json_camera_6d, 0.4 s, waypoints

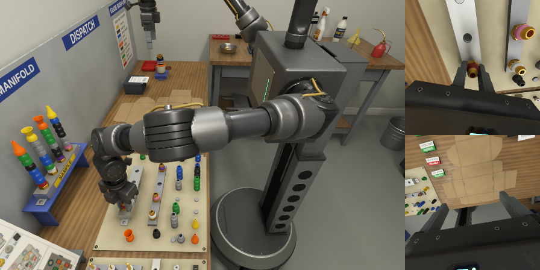R -222 -410 984, -2 76 65, -4 -65 76, 110. L -263 239 760, -2 77 64, 92 27 -29, 24. Base. Camera 726, 2 -76 -65
{"right": {"position": [-0.222, -0.410, 0.984], "rotation": [-0.999, 0.008, -0.041, -0.036, -0.649, 0.760], "gripper": 0.110}, "left": {"position": [-0.263, 0.239, 0.760], "rotation": [0.399, -0.584, 0.707, 0.917, 0.272, -0.293], "gripper": 0.024}, "base": [0.000, 0.000, 0.000]}

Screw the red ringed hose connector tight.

{"right": {"position": [-0.222, -0.410, 0.984], "rotation": [-0.999, 0.008, -0.041, -0.036, -0.649, 0.760], "gripper": 0.110}, "left": {"position": [-0.263, 0.239, 0.761], "rotation": [0.390, -0.588, 0.709, 0.921, 0.267, -0.285], "gripper": 0.038}, "base": [0.000, 0.000, 0.000]}
